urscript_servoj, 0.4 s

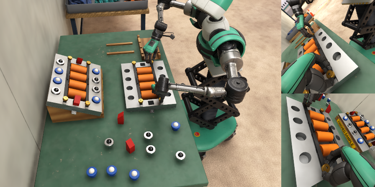R joints 102 46 -92 128 65 -60 43, 433 -9 53, 0 0 -100, 71 70 0, 19, tips 15 31 124, 24 65 126, 6 65 125, -10 42 56, -22 41 51. L joints 84 83 -72 101 124 -83 -80, 431 335 53, 1 0 -100, 8 100 0, 19, tips 15 -32 124, 23 -67 125, 6 -66 125, -10 -42 57, -22 -42 51. Torso joints 187. Base. Camera 657 1311 1061, -8 -71 -70, -99 12 0
servoj([1.7786, 0.8104, -1.6051, 2.2254, 1.1322, -1.0454, 0.7573]) # right
rq_move(205) # right
set_thumb([0.015, 0.031, 0.124]) # right
set_index([0.024, 0.065, 0.126]) # right
set_middle([0.006, 0.065, 0.125]) # right
set_ring([-0.010, 0.042, 0.056]) # right
set_little([-0.022, 0.041, 0.051]) # right
servoj([1.4587, 1.4462, -1.2547, 1.7553, 2.1652, -1.4414, -1.3950]) # left
rq_move(203) # left
set_thumb([0.015, -0.032, 0.124]) # left
set_index([0.023, -0.067, 0.125]) # left
set_middle([0.006, -0.066, 0.125]) # left
set_ring([-0.010, -0.042, 0.057]) # left
set_little([-0.022, -0.042, 0.051]) # left
set_torso([0.187])
set_base([0.000, 0.000, 0.0000])

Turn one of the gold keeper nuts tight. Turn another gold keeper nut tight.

servoj([1.7612, 0.5247, -1.5958, 2.2104, 0.9085, -1.6893, 1.7535]) # right
rq_move(244) # right
set_thumb([0.016, 0.035, 0.123]) # right
set_index([0.023, 0.061, 0.125]) # right
set_middle([0.006, 0.063, 0.124]) # right
set_ring([-0.010, 0.042, 0.055]) # right
set_little([-0.021, 0.041, 0.051]) # right
servoj([1.5617, 1.1537, -1.3229, 1.5494, 2.0579, -1.9453, -2.0206]) # left
rq_move(243) # left
set_thumb([0.014, -0.035, 0.123]) # left
set_index([0.023, -0.065, 0.125]) # left
set_middle([0.006, -0.063, 0.124]) # left
